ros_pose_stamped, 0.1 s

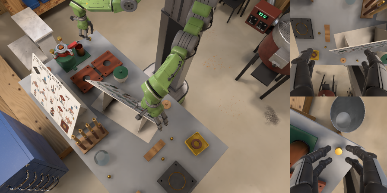R 325 -451 57, 0 0 -100, -87 -49 0, 36, tips 19 -26 146, 18 26 147, -18 26 147, -18 -26 147. L 503 331 313, 0 0 -100, 0 -100 0, 126, tips 18 74 147, 18 -74 147, -18 -74 147, -18 74 147. Base. Camera 764 528 1188, -32 -29 -90, -71 70 3
right_pose: {position: {x: 0.3253, y: -0.4506, z: 0.0567}, orientation: {x: -0.863, y: 0.505, z: 0.002, w: 0.000}}
right_gripper: {position: 0.0359}
right_thumb: {thumb_x: 0.0185, thumb_y: -0.0261, thumb_z: 0.1463}
right_index: {index_x: 0.0184, index_y: 0.0257, index_z: 0.1465}
right_middle: {middle_x: -0.0184, middle_y: 0.0258, middle_z: 0.1465}
right_ring: {ring_x: -0.0184, ring_y: -0.0261, ring_z: 0.1466}
left_pose: {position: {x: 0.5026, y: 0.3313, z: 0.3134}, orientation: {x: -1.000, y: 0.000, z: 0.001, w: 0.000}}
left_gripper: {position: 0.1261}
left_thumb: {thumb_x: 0.0184, thumb_y: 0.0740, thumb_z: 0.1466}
left_index: {index_x: 0.0184, index_y: -0.0741, index_z: 0.1465}
left_middle: {middle_x: -0.0184, middle_y: -0.0741, middle_z: 0.1465}
left_ring: {ring_x: -0.0184, ring_y: 0.0741, ring_z: 0.1465}
base: {forward: 0.0000, left: 0.0000, turn_left: 0.000}

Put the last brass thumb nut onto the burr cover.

right_pose: {position: {x: 0.3245, y: -0.4491, z: 0.0539}, orientation: {x: -0.863, y: 0.505, z: 0.002, w: 0.000}}
right_gripper: {position: 0.0355}
right_thumb: {thumb_x: 0.0185, thumb_y: -0.0247, thumb_z: 0.1463}
right_index: {index_x: 0.0184, index_y: 0.0238, index_z: 0.1465}
right_middle: {middle_x: -0.0184, middle_y: 0.0238, middle_z: 0.1465}
right_ring: {ring_x: -0.0184, ring_y: -0.0241, ring_z: 0.1465}
left_pose: {position: {x: 0.5026, y: 0.3314, z: 0.3133}, orientation: {x: -1.000, y: 0.000, z: 0.001, w: 0.001}}
base: {forward: 0.0000, left: -0.0001, turn_left: 0.000}
